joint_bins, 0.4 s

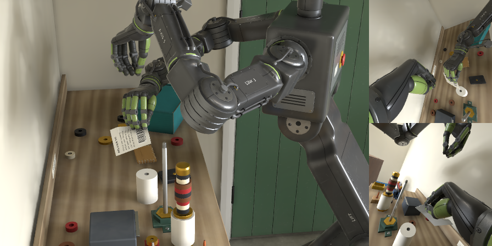R joints 75 6 -96 79 -13 23 99, 396 247 209, -22 68 -70, 9 73 68, 0, tips 16 39 124, 23 50 125, 4 51 125, -12 47 122, -27 49 109. L joints 111 80 -75 121 99 -83 21, 385 296 391, 0 0 -100, -91 41 0, 0, tips 15 -41 124, 21 -51 126, 4 -50 125, -13 -51 121, -27 -53 109. Torso joints 454. Base. Camera -233 1525 933, 33 -83 -45, -93 -37 0

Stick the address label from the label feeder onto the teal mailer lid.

128 175 135 160 130 134 121 0 128 128 128 128 128 128 128 128 128 128 128 128 128 128 128 117 100 124 133 109 143 154 0 128 128 128 128 128 128 128 128 128 128 128 128 128 128 128 128 128 128 128
